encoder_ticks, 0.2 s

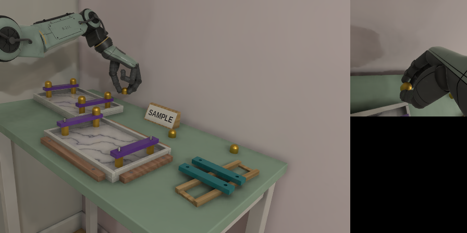R joints -23 44 58 -32 -78 58, 804 204 944, 5 1 -100, 83 -56 4, 15, tips 19 38 148, 31 72 150, 8 72 150, -13 50 71. Torso joints 686. Camera 153 -647 1228, 70 63 -33, 69 -72 9
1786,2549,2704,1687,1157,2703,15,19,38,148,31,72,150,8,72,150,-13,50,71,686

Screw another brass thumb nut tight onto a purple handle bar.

1791,2503,2836,1707,1100,2631,0,21,52,144,30,65,148,8,65,147,-13,50,69,686
